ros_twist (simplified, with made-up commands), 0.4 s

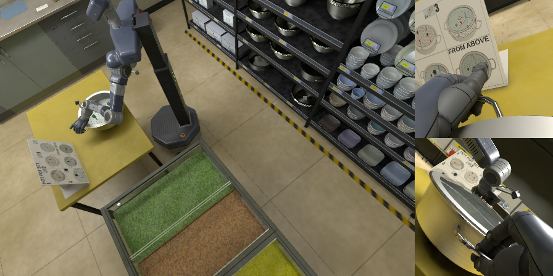R 270 28 886, 44 36 -82, 57 60 57, 0, tips 16 45 123, 24 49 125, 5 43 121, -10 43 56, -22 42 51. L 575 297 852, 33 0 -94, -66 -72 -23, 0, tips 57 -99 78, 23 -55 89, 5 -55 84, -12 -51 83, -29 -52 77. Base. Camera -379 1328 2163, 3 -48 -88, -97 18 -13

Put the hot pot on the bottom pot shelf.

right_twist: {linear: {x: 0.000, y: 0.000, z: 0.000}, angular: {x: 0.00, y: 0.00, z: 0.00}}
right_gripper: {position: 0.000}
right_thumb: {thumb_x: 0.000, thumb_y: 0.000, thumb_z: 0.000}
right_index: {index_x: 0.000, index_y: 0.000, index_z: 0.000}
right_middle: {middle_x: 0.000, middle_y: 0.000, middle_z: 0.000}
right_ring: {ring_x: 0.000, ring_y: 0.000, ring_z: 0.000}
right_little: {little_x: 0.000, little_y: 0.000, little_z: 0.000}
left_twist: {linear: {x: 0.000, y: 0.000, z: 0.000}, angular: {x: 0.00, y: 0.00, z: 0.00}}
left_gripper: {position: 0.000}
left_thumb: {thumb_x: 0.000, thumb_y: 0.000, thumb_z: 0.000}
left_index: {index_x: 0.000, index_y: 0.000, index_z: 0.000}
left_middle: {middle_x: 0.000, middle_y: 0.000, middle_z: 0.000}
left_ring: {ring_x: 0.000, ring_y: 0.000, ring_z: 0.000}
left_little: {little_x: 0.000, little_y: 0.000, little_z: 0.000}
cmd_vel: {linear: {x: -0.084, y: -0.078}, angular: {z: -0.514}}
